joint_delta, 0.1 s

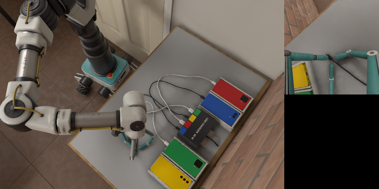R joints 101 62 -104 98 -117 87 105, 588 -434 -12, 20 -43 -88, -36 81 -47, 23, tips 0 -18 167, 16 8 167, -16 9 167. Torso joints 264. Camera 718 -478 955, -24 28 -93, 85 52 -6

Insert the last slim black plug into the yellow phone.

R498500499499499498500495t500504500i497500500m503499500
